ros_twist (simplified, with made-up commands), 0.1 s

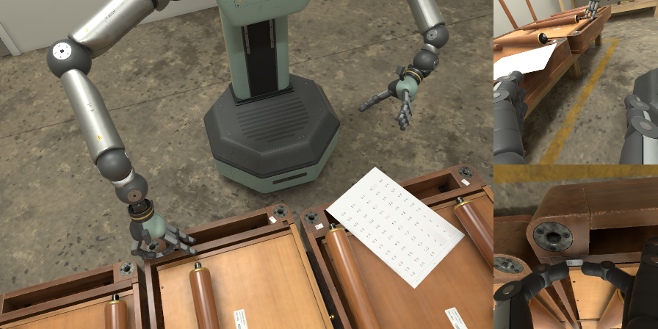R 598 -470 109, 36 -1 -93, 0 100 -1, 14, tips 0 -17 130, 23 92 138, 0 14 130, -23 92 138. L 344 287 138, 50 -83 -27, -86 -42 -29, 126, tips 0 76 145, 23 -74 147, 0 -74 147, -23 -74 147. Camera 1102 -247 1103, -59 6 -81, 24 96 -10

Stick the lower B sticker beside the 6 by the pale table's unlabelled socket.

right_twist: {linear: {x: -0.007, y: -0.004, z: -0.034}, angular: {x: 0.00, y: 0.00, z: 0.00}}
right_gripper: {position: 0.000}
right_thumb: {thumb_x: 0.000, thumb_y: 0.000, thumb_z: 0.000}
right_index: {index_x: 0.000, index_y: 0.000, index_z: 0.000}
right_middle: {middle_x: 0.000, middle_y: 0.000, middle_z: 0.000}
right_ring: {ring_x: 0.000, ring_y: 0.000, ring_z: 0.000}
left_twist: {linear: {x: -0.001, y: 0.001, z: 0.000}, angular: {x: 0.00, y: 0.00, z: 0.00}}
left_gripper: {position: 0.126}
left_thumb: {thumb_x: 0.000, thumb_y: 0.000, thumb_z: 0.000}
left_index: {index_x: 0.000, index_y: 0.000, index_z: 0.000}
left_middle: {middle_x: 0.000, middle_y: 0.000, middle_z: 0.000}
left_ring: {ring_x: 0.000, ring_y: 0.000, ring_z: 0.000}
